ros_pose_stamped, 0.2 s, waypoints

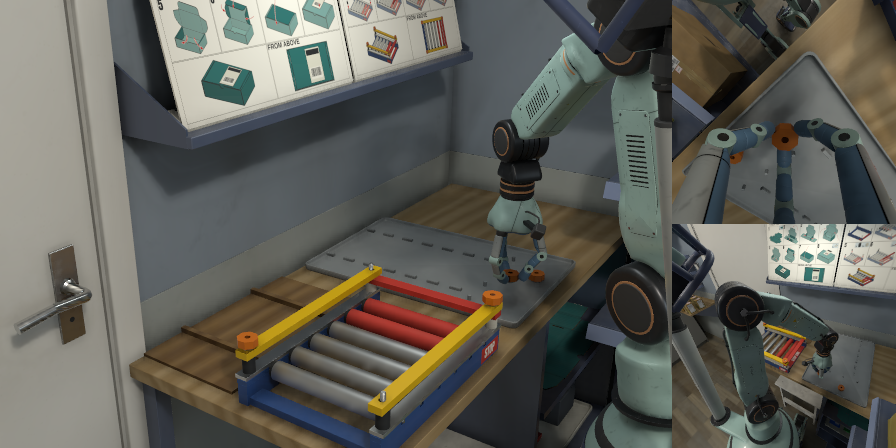R 222 -194 914, -1 0 -100, 99 15 -1, 26, tips 0 -20 146, 19 11 146, -18 11 147. Base. Camera -49 1118 1527, 40 -84 -37, -90 -43 -1
pose: {position: {x: 0.2221, y: -0.1942, z: 0.9143}, orientation: {x: -0.652, y: -0.758, z: 0.005, w: 0.003}}
gripper: {position: 0.0260}
thumb: {thumb_x: 0.0000, thumb_y: -0.0204, thumb_z: 0.1464}
index: {index_x: 0.0191, index_y: 0.0106, index_z: 0.1461}
middle: {middle_x: -0.0180, middle_y: 0.0106, middle_z: 0.1465}
base: {forward: 0.0000, left: 0.0000, turn_left: 0.000}

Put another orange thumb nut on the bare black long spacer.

pose: {position: {x: 0.2371, y: -0.1443, z: 0.9384}, orientation: {x: -0.497, y: -0.868, z: 0.004, w: 0.013}}
gripper: {position: 0.0112}
thumb: {thumb_x: 0.0000, thumb_y: -0.0140, thumb_z: 0.1441}
index: {index_x: 0.0117, index_y: 0.0065, index_z: 0.1431}
middle: {middle_x: -0.0097, middle_y: 0.0054, middle_z: 0.1430}
base: {forward: 0.0004, left: -0.0002, turn_left: 0.000}
